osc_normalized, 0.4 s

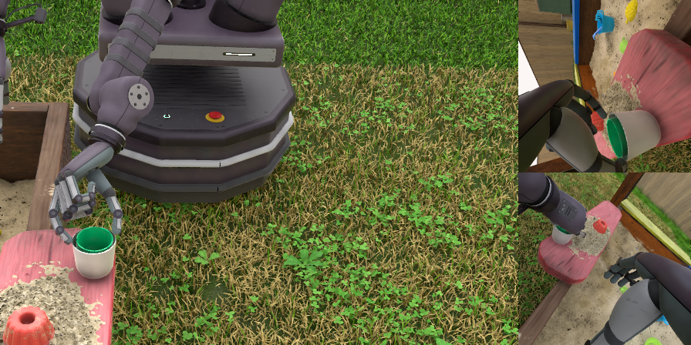R 592 -387 468, 0 0 -100, 100 0 0, 114, tips 15 -24 137, 21 109 141, 4 109 141, -13 110 136, -28 111 118. L 814 -214 377, 71 22 -67, -27 96 3, 43, tips 15 -1 140, 15 -83 141, 7 -35 79, -9 -32 69, -22 -32 62. Camera 1827 -153 1204, -81 17 -56, 14 99 10

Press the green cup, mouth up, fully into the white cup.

[0.000, 0.000, 0.000, 0.000, 0.000, 0.000, -1.00, 0.000, 0.000, 0.000, 0.000, 0.000, 0.000, 0.000, 0.000, 0.000, 0.000, 0.000, 0.000, 0.000, 0.000, 0.000, -0.005, -0.001, 0.072, -0.133, 0.057, 0.036, -0.34, 0.000, 0.140, -0.009, 0.000, -0.162, 0.000, 0.000, 0.000, 0.000, 0.000, 0.000, 0.000, 0.000, 0.000, 0.000]
